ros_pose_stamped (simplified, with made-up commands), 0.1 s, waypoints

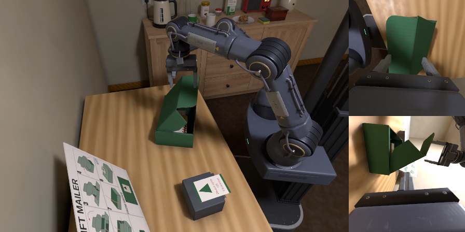R 561 -187 161, -8 99 -10, -19 8 98, 0. L 492 25 258, -9 1 -100, 100 0 -9, 85. Base. Camera 432 749 758, 10 -72 -68, -99 -13 -1
right_pose: {position: {x: 0.5613, y: -0.1873, z: 0.1607}, orientation: {x: -0.098, y: 0.735, z: 0.670, w: 0.035}}
right_gripper: {position: 0.0000}
left_pose: {position: {x: 0.4925, y: 0.0250, z: 0.2580}, orientation: {x: -0.708, y: -0.705, z: 0.027, w: 0.035}}
left_gripper: {position: 0.0855}
base: {forward: 0.0000, left: 0.0000, turn_left: 0.000}

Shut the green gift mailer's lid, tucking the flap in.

right_pose: {position: {x: 0.5835, y: -0.1783, z: 0.1455}, orientation: {x: -0.299, y: 0.745, z: 0.580, w: 0.137}}
right_gripper: {position: 0.0009}
left_pose: {position: {x: 0.4915, y: -0.0371, z: 0.2578}, orientation: {x: -0.707, y: -0.706, z: 0.027, w: 0.033}}
base: {forward: -0.0008, left: 0.0003, turn_left: 0.000}
